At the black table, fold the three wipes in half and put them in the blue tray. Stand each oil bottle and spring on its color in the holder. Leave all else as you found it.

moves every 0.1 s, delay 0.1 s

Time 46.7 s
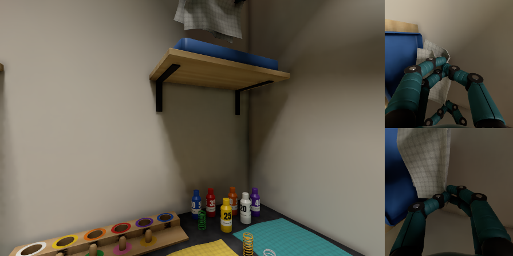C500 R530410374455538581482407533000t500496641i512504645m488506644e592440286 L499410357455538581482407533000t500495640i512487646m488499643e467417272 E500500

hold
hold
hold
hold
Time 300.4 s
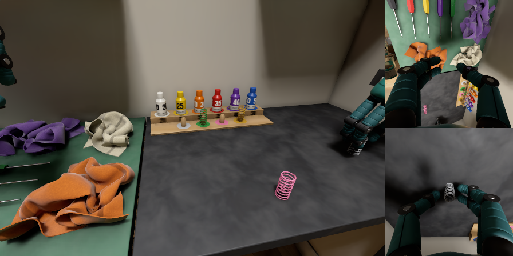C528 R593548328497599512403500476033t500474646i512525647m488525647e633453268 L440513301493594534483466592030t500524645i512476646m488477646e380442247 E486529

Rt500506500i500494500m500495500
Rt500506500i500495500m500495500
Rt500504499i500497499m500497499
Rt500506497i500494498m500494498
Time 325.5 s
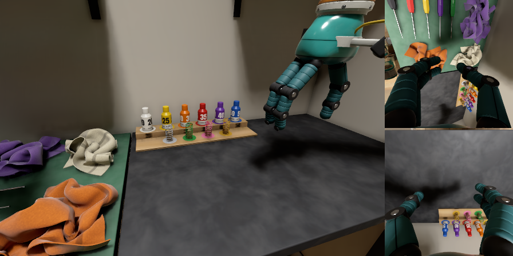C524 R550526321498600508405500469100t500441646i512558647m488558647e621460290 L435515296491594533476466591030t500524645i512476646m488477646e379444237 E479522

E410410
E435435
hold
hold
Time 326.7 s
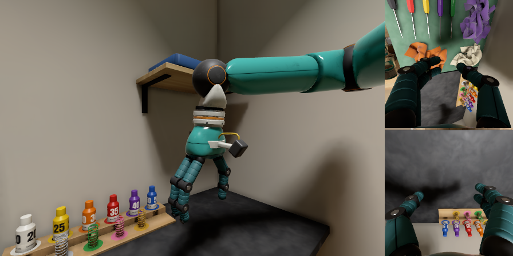C499 R505536334494600506426500433100t500441646i512558647m488558647e582470335 L411525263478594526441466573030t500524645i512476646m488477646e384453187 E457500

hold
hold
hold
hold
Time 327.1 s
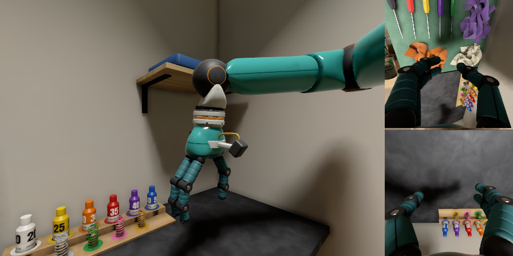C499 R505536334494600506426500433100t500441646i512558647m488558647e582470335 L411525263478594526441466573030t500524645i512476646m488477646e384453187 E457500

done
